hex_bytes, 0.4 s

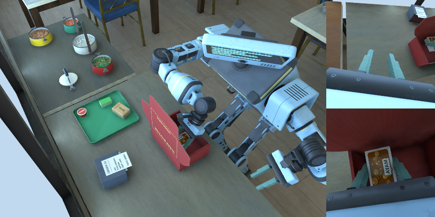R 51 1077 687, -47 83 -30, -54 -1 84, 56. L 308 950 439, -75 64 -17, -23 -1 97, 35. Base. Camera 1175, -2 78 63, 100 2 0

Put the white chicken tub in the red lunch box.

72B800A04800800800878800800800800800800ADA800800800
